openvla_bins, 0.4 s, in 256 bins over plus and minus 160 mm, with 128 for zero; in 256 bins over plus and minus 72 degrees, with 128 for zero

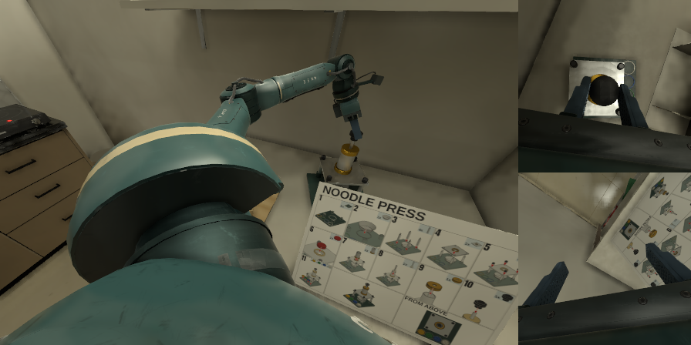R 382 182 140, 0 75 66, -40 -61 69, 110. L 320 -133 618, 48 74 47, -25 63 -73, 38. Base. Head 66 42. Camera 589, 0 -75 -66

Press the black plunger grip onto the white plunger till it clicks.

128 128 128 128 128 128 255 128 134 134 128 128 128 0 128 128 128 128 128
